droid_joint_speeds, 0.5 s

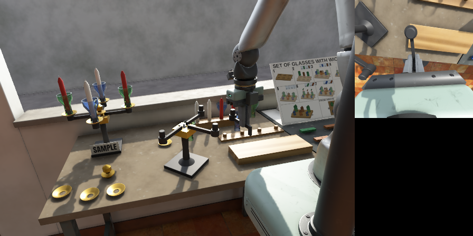R joints -6 13 12 137 -6 32 11, 357 92 157, -1 -2 -100, 21 -98 2, 7. Torso joints 469. Base. Camera -282 416 488, 91 -14 -40, -18 -98 -7

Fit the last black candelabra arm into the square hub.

[-0.29, 0.09, 0.27, -0.53, -0.04, 0.43, -0.12, 1.00, 0.000, 0.000, 0.000, 0.000]
